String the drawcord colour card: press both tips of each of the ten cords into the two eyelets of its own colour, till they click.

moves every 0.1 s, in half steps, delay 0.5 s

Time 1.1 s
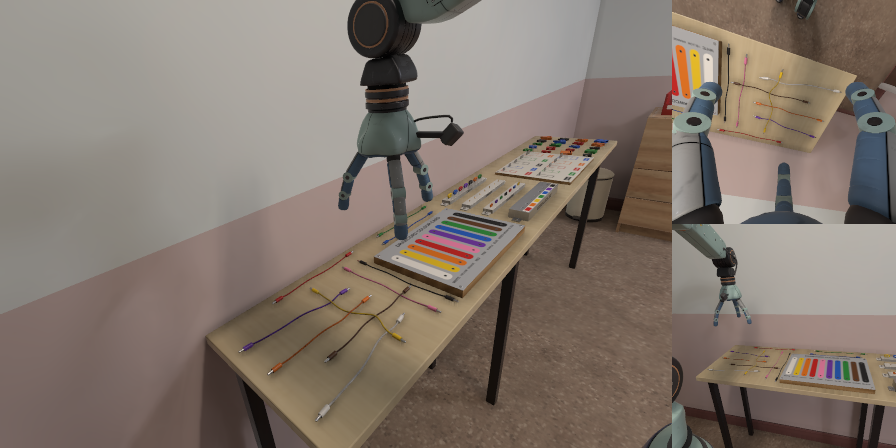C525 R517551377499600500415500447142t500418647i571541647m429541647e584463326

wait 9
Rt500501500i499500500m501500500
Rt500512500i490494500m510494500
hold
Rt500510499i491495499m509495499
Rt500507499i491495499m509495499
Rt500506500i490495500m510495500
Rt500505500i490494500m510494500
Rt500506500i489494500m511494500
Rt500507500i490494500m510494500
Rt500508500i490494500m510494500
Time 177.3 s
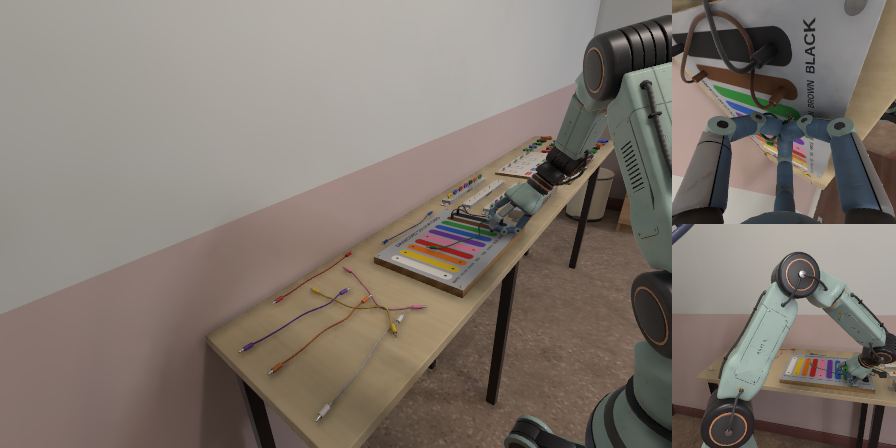C525 R600612465438578512509523403002t500489634i504503630m490507634e613508395

R500506500
R500506500
hold
hold
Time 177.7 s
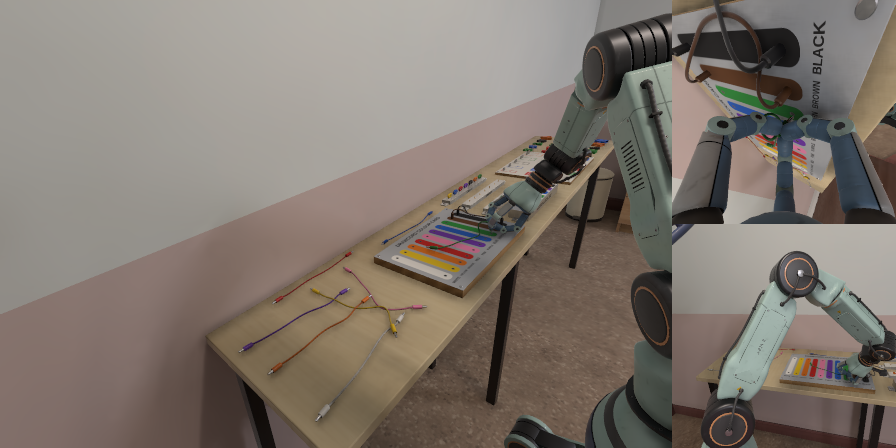C525 R600611466440579513511524404002t500489634i504503630m490507634e612508395

R503500499
R506500499499500497500
R507502497
R507502497
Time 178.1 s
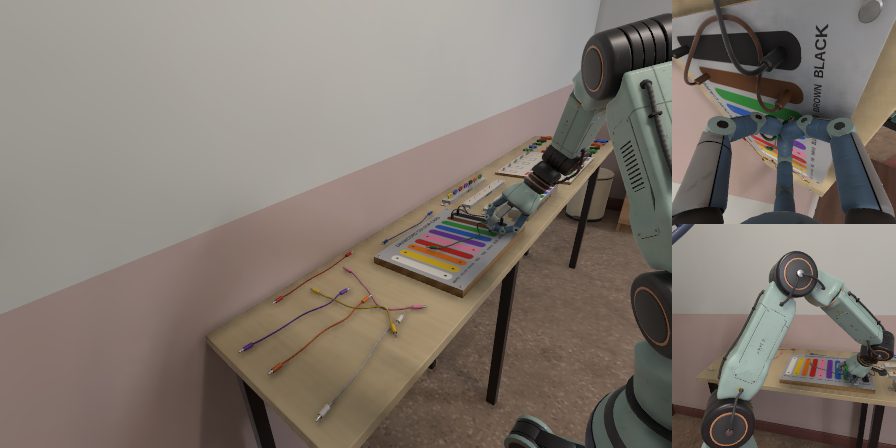C525 R600612467441580514511525404002t500489634i504503630m490507634e612508395

R506500499
R504500501
R503502502498500496500
R502502501498500492500
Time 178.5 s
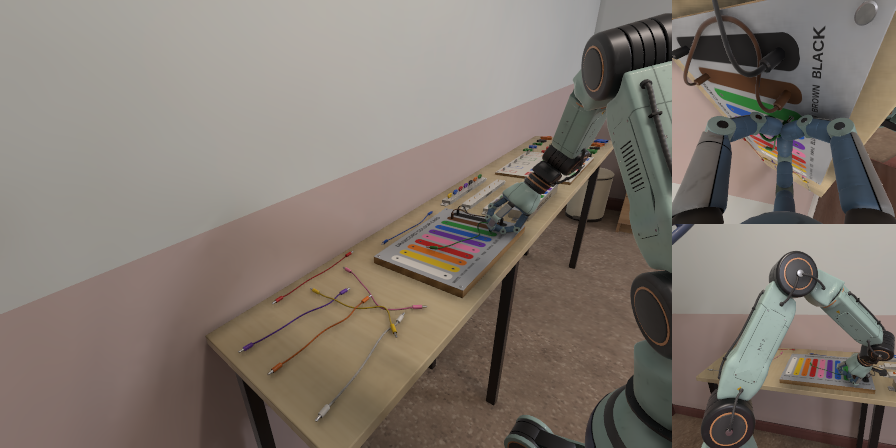C525 R600612466442580514511525404002t500489634i504503630m490507634e612507394

R499502497498498492500
R498502496498498492500
R498502499496500492500i498498498m508493493
R498502499497500493500i497498497m509493493
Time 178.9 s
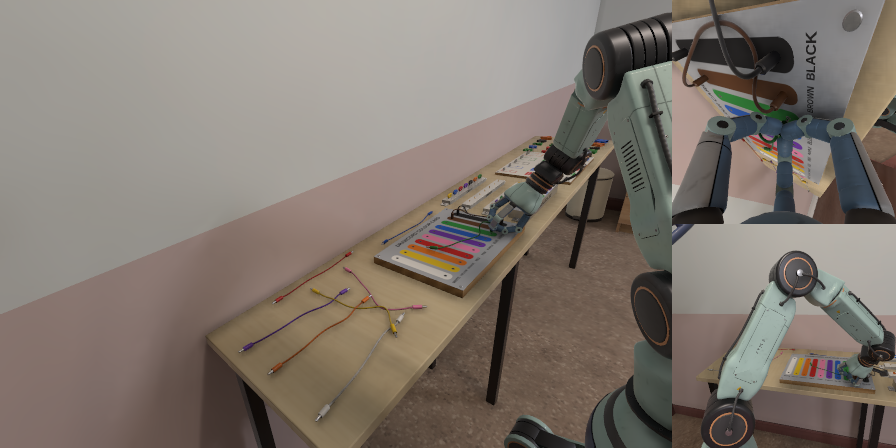C525 R601612466442580514511525404002t500489634i504503630m490507634e612507394

R500504500497500493500i498498498m508493494
R501504503499500494500i497498497m509493493
R502504501499500494500t500508494i496497496m510492492
R500504500498500496500t500509494
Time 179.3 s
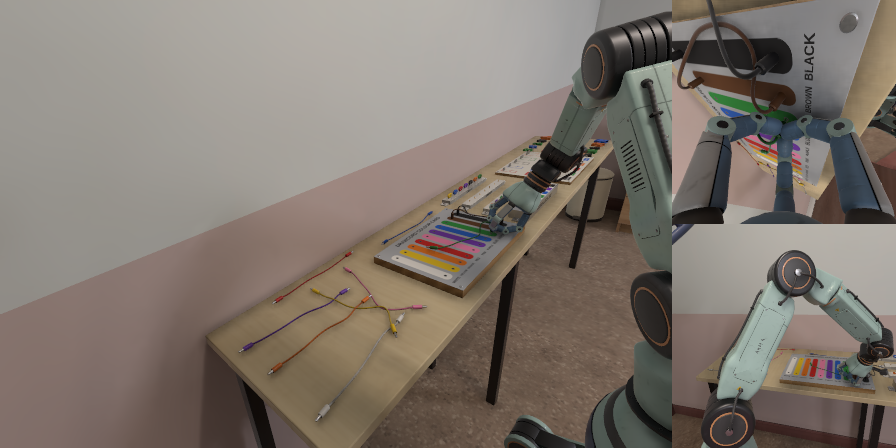C525 R601613466448584512513522403002t500489634i504503630m490507634e611507393

R500502500498500496500
R501502498
hold
hold
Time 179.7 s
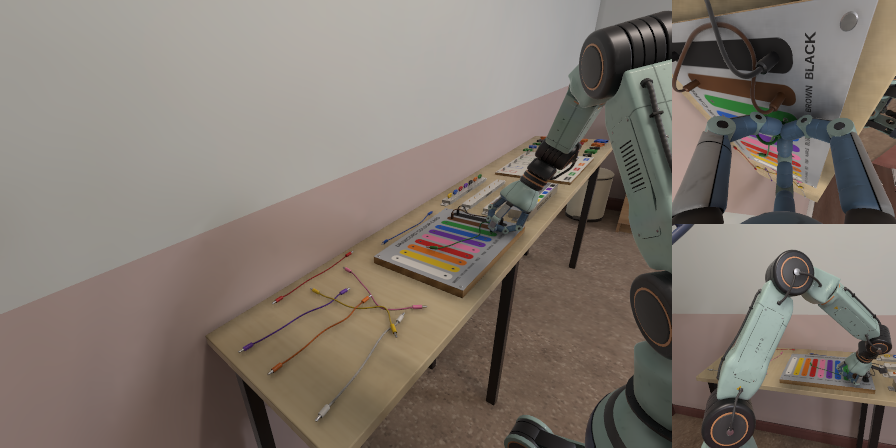C525 R601613466451586511514520403002t500489634i504503630m490507634e610507393

hold
hold
Rt500508495i496498497m509493493
Rt500504498i498499499m504497497
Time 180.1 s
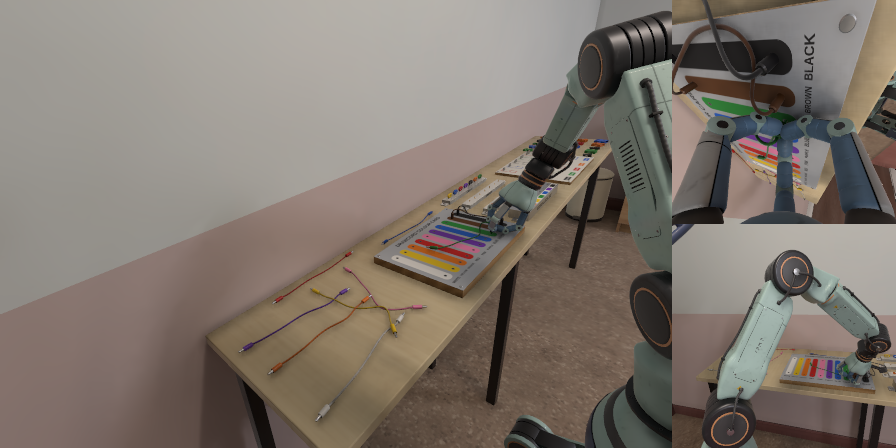C525 R602613466453588510515519403002t500489634i504503629m490507634e610507393

Rt500499500i501500500m499500500
Rt500497500i502501500m498501500
Rt500495500i504502500m496502500
Rt500492499i509505501m493504499
Rt500495499i509505502m495502499
Ri508504502m497500499
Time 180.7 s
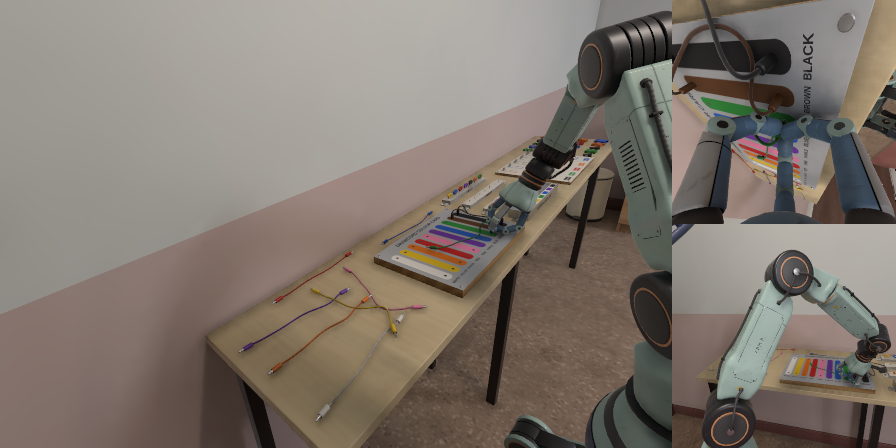C525 R602613466453588510515519403003t500489634i504503630m490507634e610507393

Ri505503502m500499500
R497498501499490487500i505502503
R493496503499476468500i505502503
R491494503500470460500i503501502
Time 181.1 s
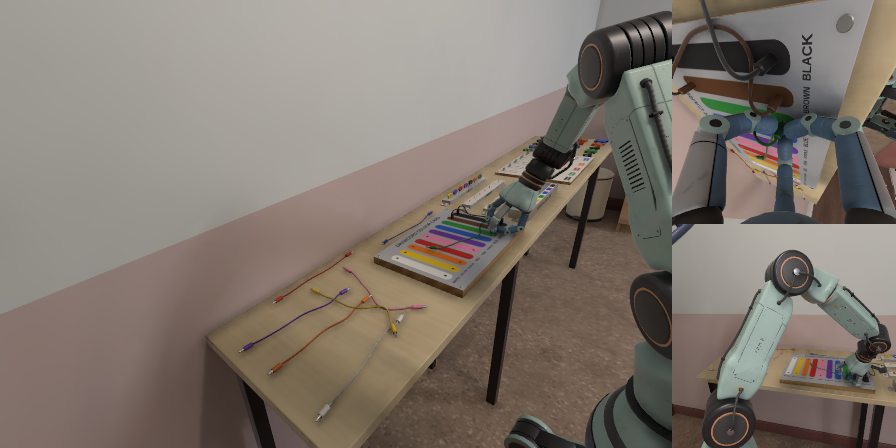C525 R602613466453588510515518403015t500482633i509506630m485510633e610507393

R491492503500468457500t500501500i500501500
R493492503498468456500i499500500
R493494503500468457500i499500499
R493496503502478468500
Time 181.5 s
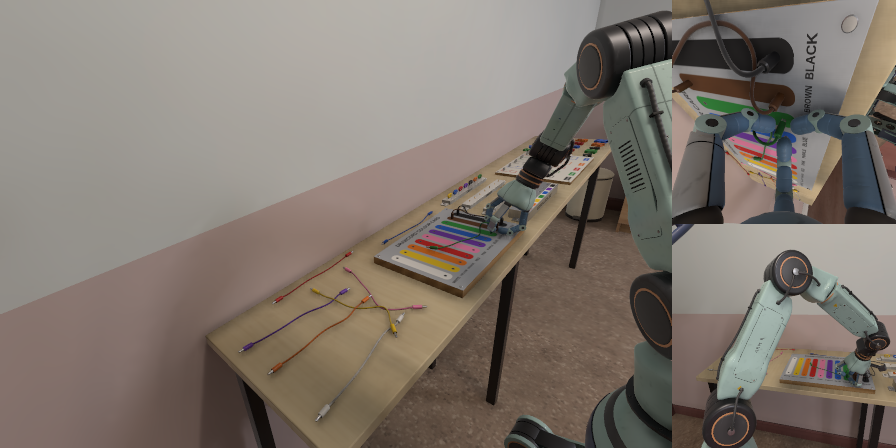C525 R602613466459591507521517404021t500481633i515509632m484510633e609507393

R496498502502492487500
R500498500499498497500
hold
Rt500502500i498499500m502498500
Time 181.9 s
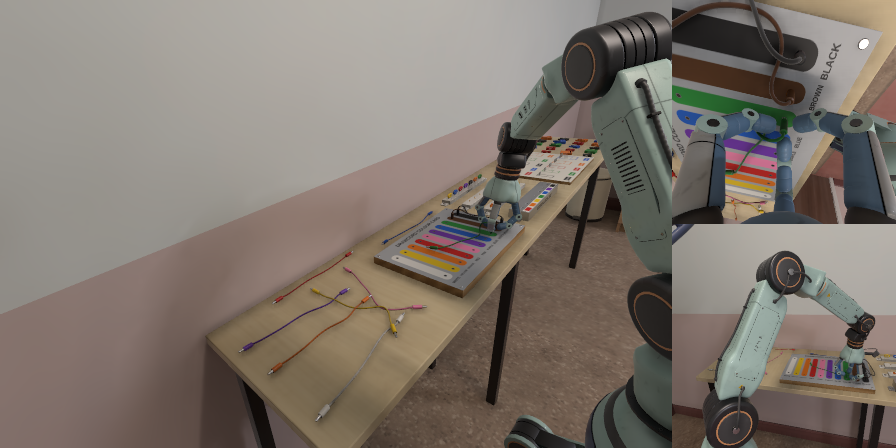C525 R601612466490599500547505412021t500482633i516510633m484509633e603506391

R503500499t500505500i496498500m504497500
Rm504497500
R503500499t500505500i496497500m505497500
Rt500504500i496497500m505498500
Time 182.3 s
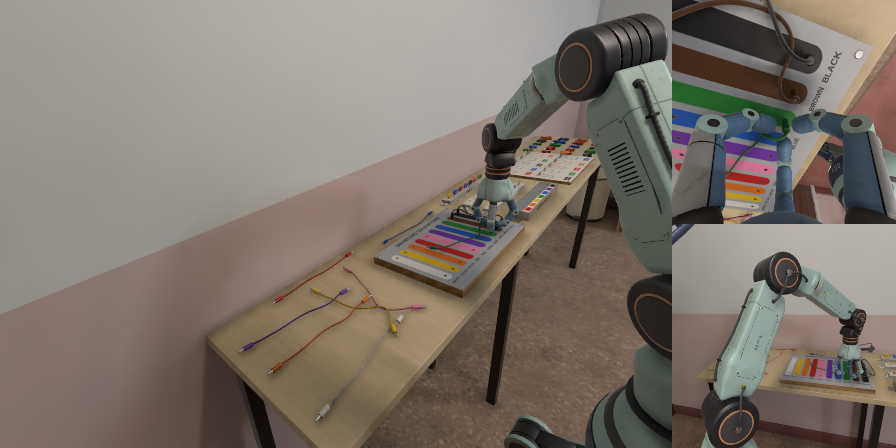C525 R600611466500600500553500415021t500482633i516509632m484509633e600506390

Rt500504500i496497500m505498500
Rt500505500i496498500m505497500
R498504499t500500499i496498500m500500499
R498508499t500504497i494497496m506496495
R498510499m507496495
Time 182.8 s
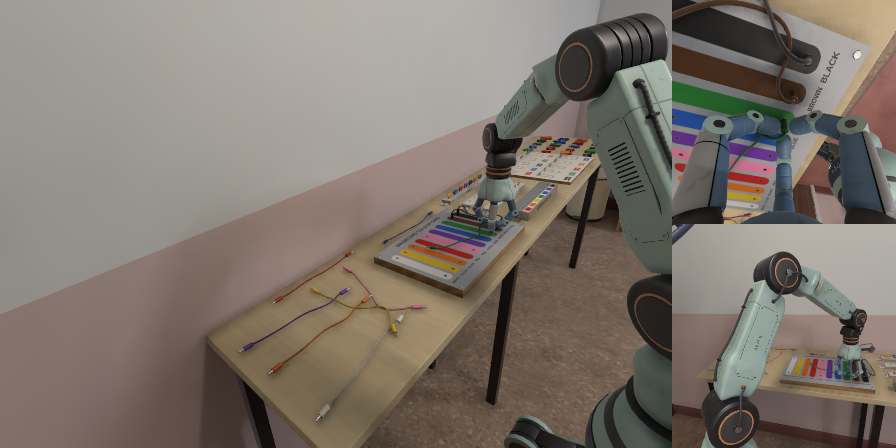C525 R601611466500600500553500415011t500487633i512507632m488506633e600506390

R499512502t500505498
R499514502
R500516500
R500516500
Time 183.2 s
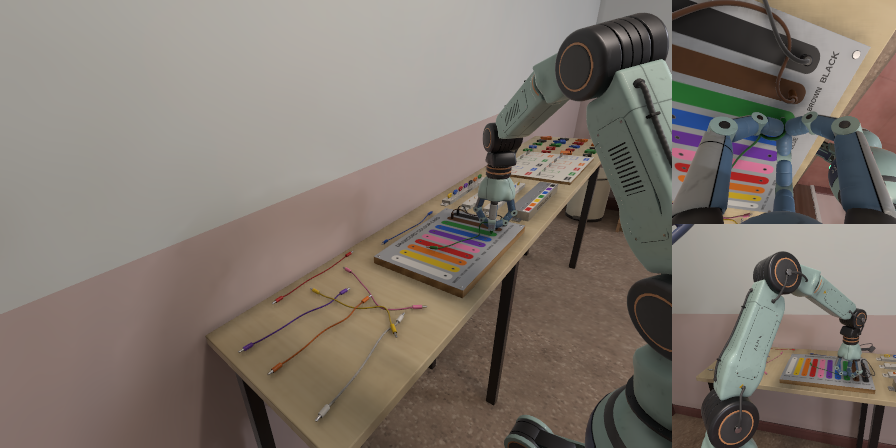C525 R601611466500600500553500415004t500490633i509505633m491505634e600506390

R500516500
R500516500
R501518498
R501520498i494496497
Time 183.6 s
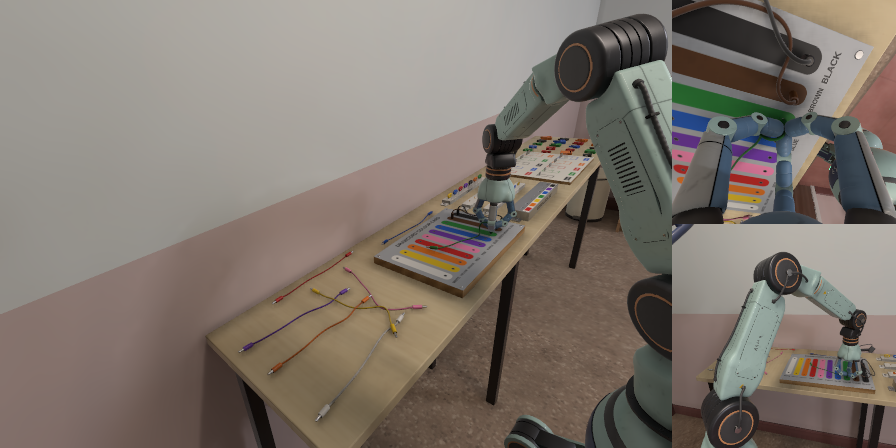C525 R600612466500600500553500415004t500491632i509505632m491505633e600507391

Rt500505497i493496497m508495495
hold
Rt500506497i492495496m510494494
Rt500507497i491495496
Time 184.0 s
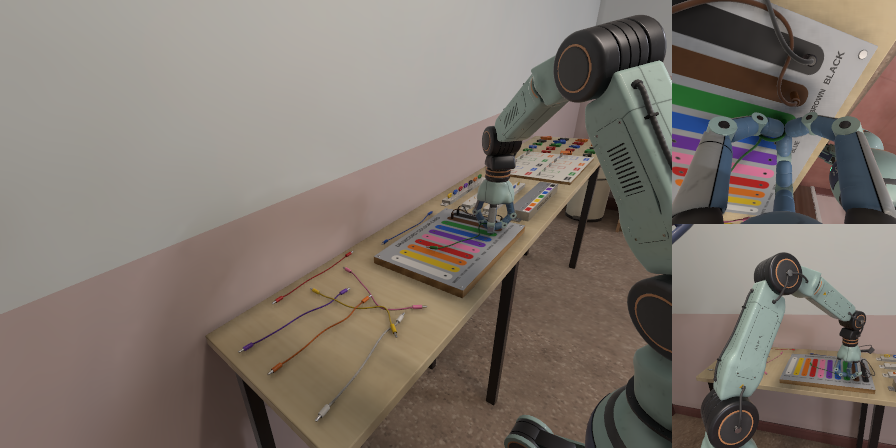C525 R600613466500600500553500415004t500491632i509505631m491505633e600507391

R502512501t500504497i494496496m508496495
R502504501t500497499i501500499m500500498
R502500501t500490501i508504501m493504500
R502500501t500489502i509505502m491505501
R500496500i508505502m491506501
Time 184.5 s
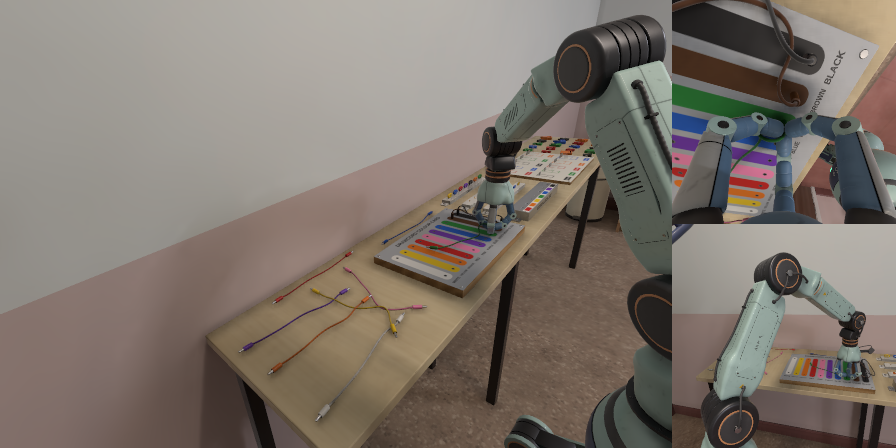C525 R600613466500600500553500415004t500491632i509505631m491505632e600507391

R500490500t500497500m496503501
R498480499
R498468499
R487456494502482504500
R474448488504456508500
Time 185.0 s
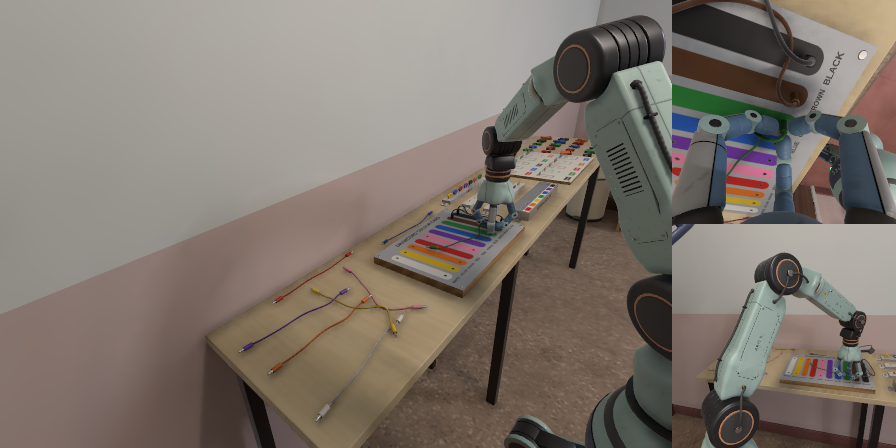C525 R600613466500600500553500415017t500482632i514508632m486508632e600507391

R463458483507432512500
R456474480510418514500
R454490479514412514500
R457496479520410513500
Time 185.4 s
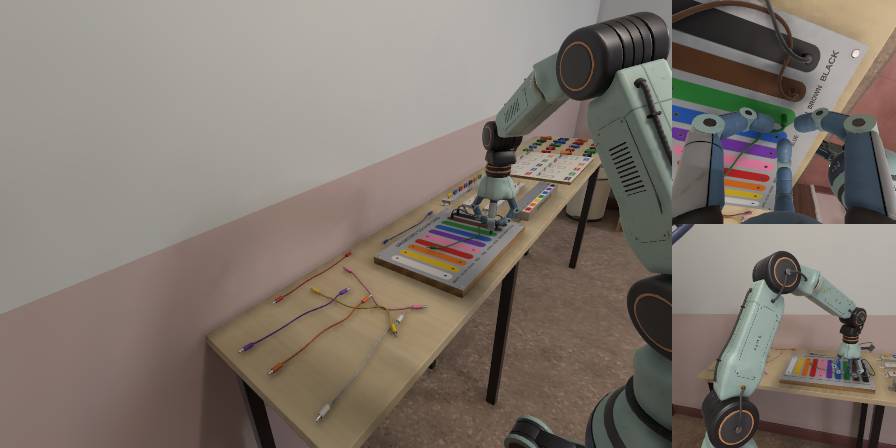C525 R600609466500600500553500415026t500479632i518510633m482511633e600506389

R458500480523408513500
R460500481524410511500
R461500484528412509500
R461500484531412508500
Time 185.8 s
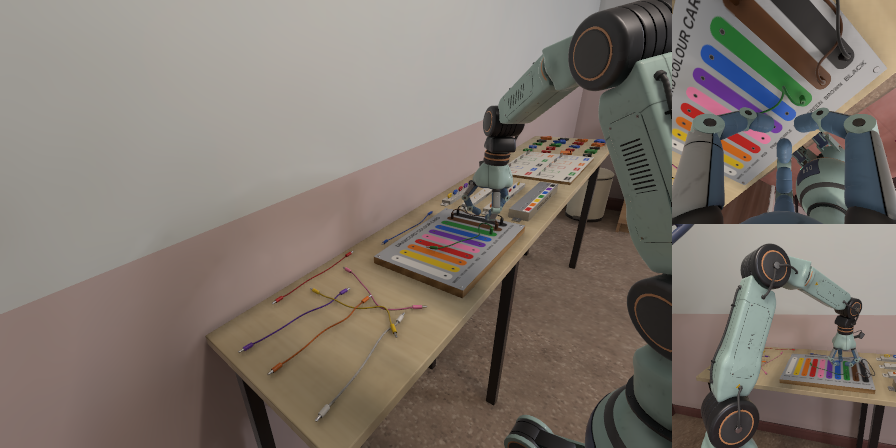C525 R591600463490599504589511455026t500479632i518511633m482511633e600501380

R462502482532414507500
R460502481534414506500
R458502480540414505500
R456502480543416504500
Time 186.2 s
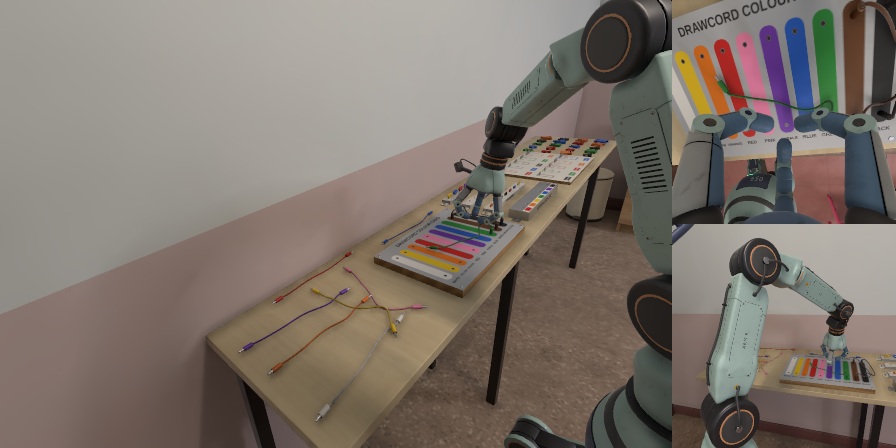C525 R581600458477597510595520525026t500479632i518511633m482511633e600498374

R454506479542420501500
R454514479543426500500
R463518483533444500500
R479522488519466500500
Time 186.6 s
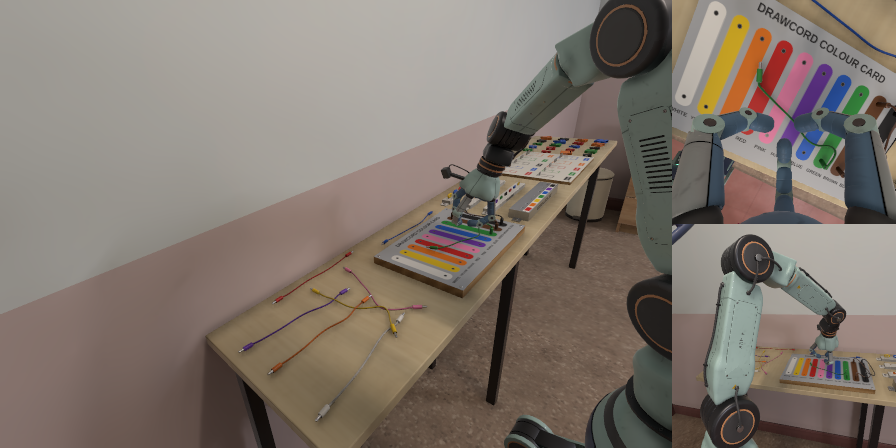C525 R573600455466593515565512575026t500479632i518511633m482511633e600497371

R491516496509486501500
R498506499
hold
hold
